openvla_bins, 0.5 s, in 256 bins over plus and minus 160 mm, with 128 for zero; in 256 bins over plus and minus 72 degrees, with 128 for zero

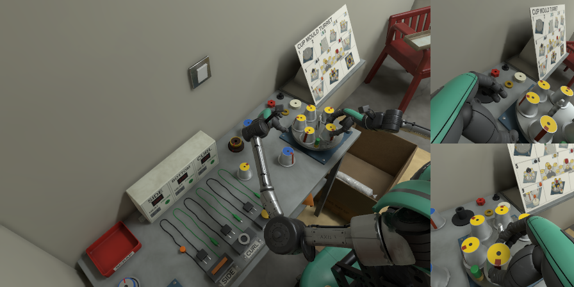R 443 -57 1118, -57 52 64, 0 -78 63, 36, tips 15 21 124, 23 70 125, 5 72 125, -10 43 56, -22 41 51. L 251 -76 1102, 75 25 62, 26 74 -62, 54, tips 15 -12 125, 24 -81 126, 7 -81 125, -10 -40 66, -22 -39 59. Base. Camera 1000, -10 -62 -78

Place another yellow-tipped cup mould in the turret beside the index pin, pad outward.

129 130 131 128 128 128 55 128 128 128 128 128 128 128 128 128 128 128 128 128 128 128 128 128 128 128 128 128 144 128 128 128 128 128 128 128 128 128 128 128 128 128 128 128 128 128 128
